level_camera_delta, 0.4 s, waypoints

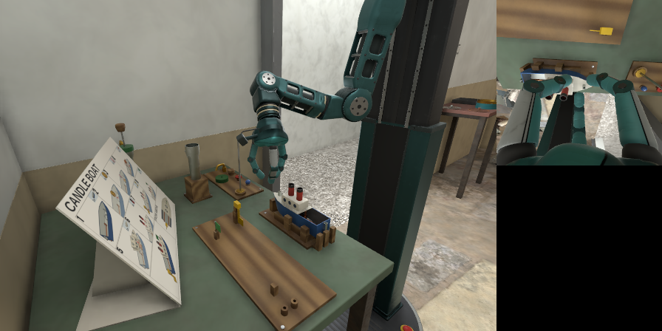R 50 298 660, 0 100 -1, -14 1 99, 29, tips 0 -23 153, 20 11 152, -20 11 153. Base. Camera 460, -1 38 93, 100 3 0

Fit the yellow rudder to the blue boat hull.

R444515497500467500501t500500500i500500500m500500500 B500500500
